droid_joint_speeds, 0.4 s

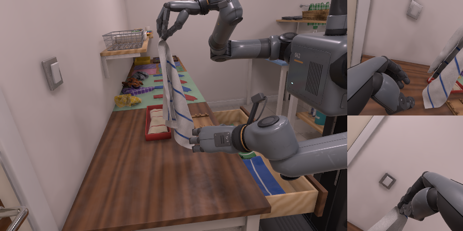R joints 83 31 -44 103 22 -95 63, 629 26 1271, 56 2 -83, 83 2 56, 0, tips 14 41 124, 23 45 123, 6 51 126, -13 47 121. L joints 12 99 -36 116 -3 19 152, 531 214 999, 2 -86 -51, -100 -2 0, 28, tips 17 -24 124, 26 -69 125, 6 -69 125, -15 -69 121. Torso joints 599. Base. Camera 632 783 1325, -1 -91 -41, -100 5 -8

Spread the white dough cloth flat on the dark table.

[0.00, 0.00, 0.00, 0.00, 0.00, 0.00, 0.00, 1.00, 0.000, 0.000, 0.000, 0.000, 0.000, 0.000, 0.000, 0.000, 0.000, 0.000, 0.000, 0.000, 0.00, 0.00, 0.00, 0.00, 0.00, 0.00, 0.00, 0.70, 0.000, 0.000, 0.000, 0.000, 0.000, 0.000, 0.000, 0.000, 0.000, 0.000, 0.000, 0.000, 0.000, 0.000, 0.000, 0.000]
